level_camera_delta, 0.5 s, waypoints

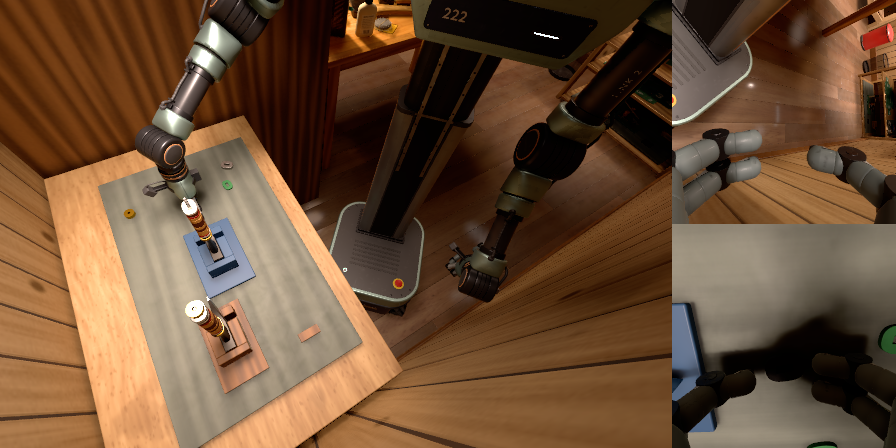R -317 762 460, 0 100 0, -52 0 85, 41, tips 0 -29 130, 12 28 130, -12 28 131. L 474 843 386, 35 69 64, 67 -66 35, 33, tips 0 26 130, 12 -24 130, -12 -25 130. Base. Camera 1547, 8 87 49, 100 -9 0

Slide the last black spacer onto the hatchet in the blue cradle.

R500515500500501500501t500500500i500500500m500500500 L500500500500500500499t500501500i500500500m500501500 B500500500
